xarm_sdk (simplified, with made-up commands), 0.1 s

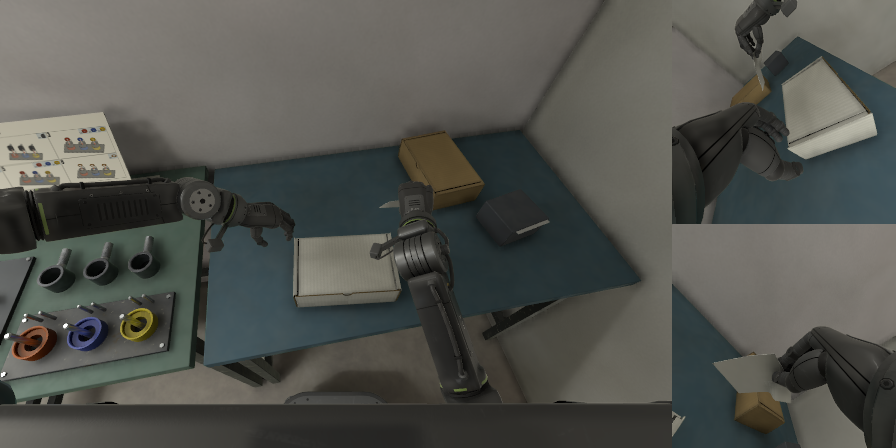R 529 -158 196, 59 -25 -77, 80 10 58, 0, tips 13 33 104, 19 42 105, 4 42 105, -10 39 102, -23 40 91. L 465 134 134, -1 -9 -100, -32 94 -8, 40, tips 13 -13 105, 18 -66 106, 3 -65 105, -10 -66 103, -23 -67 92. Base. Head 0 56. Camera 124 1 704, 56 0 -83, 0 -100 0
right.set_servo_cartesian([528.6, -158.0, 196.4, 142.7, 15.4, 85.8])
right.set_gripper_position(0)
right.move_thumb(13.3, 33.2, 104.0)
right.move_index(19.3, 41.8, 105.5)
right.move_middle(3.8, 42.3, 105.4)
right.move_ring(-9.8, 39.4, 102.2)
right.move_little(-23.4, 39.5, 91.5)
left.set_servo_cartesian([465.5, 134.1, 134.1, -175.6, -2.4, -161.2])
left.set_gripper_position(419)
left.move_thumb(12.7, -13.3, 104.8)
left.move_index(17.8, -65.9, 105.6)
left.move_middle(3.5, -65.4, 105.0)
left.move_ring(-10.4, -65.9, 102.5)
left.move_little(-23.1, -67.2, 91.9)
base.move(0.0, 0.0, 0.0)
head.move(-0.1, 56.0)

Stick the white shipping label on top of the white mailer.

right.set_servo_cartesian([497.3, -112.0, 195.0, 134.8, 11.0, 77.6])
right.move_thumb(13.6, 44.1, 99.9)
right.move_index(17.2, 33.3, 102.4)
right.move_middle(3.9, 40.6, 104.5)
right.move_ring(-9.7, 37.8, 101.2)
right.move_little(-23.3, 39.5, 91.5)
left.set_servo_cartesian([472.5, 118.1, 130.0, -178.4, -3.3, -171.6])
left.move_thumb(12.8, -13.1, 104.8)
left.move_index(17.8, -65.7, 105.5)
left.move_middle(3.7, -66.1, 105.0)
left.move_ring(-10.4, -65.7, 102.5)
